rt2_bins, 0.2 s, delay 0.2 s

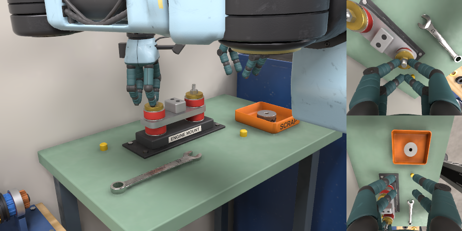R 423 -154 149, 0 0 -100, -100 -1 0, 33, tips 18 -25 130, 19 24 131, -19 25 131, -19 -25 131. L 507 70 110, 0 0 -100, -66 75 0, 13, tips 19 15 130, 19 -15 130, -19 -6 130, -19 6 130. Base. Camera -119 495 346, 73 -59 -35, -64 -77 -4

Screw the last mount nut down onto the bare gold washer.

0 128 128 128 128 128 128 179 128 128 128 128 128 128 128 128 128 128 128 128 123 131 128 127 129 204 215 128 131 128 128 124 128 128 124 128 128 132 128 128 128 128
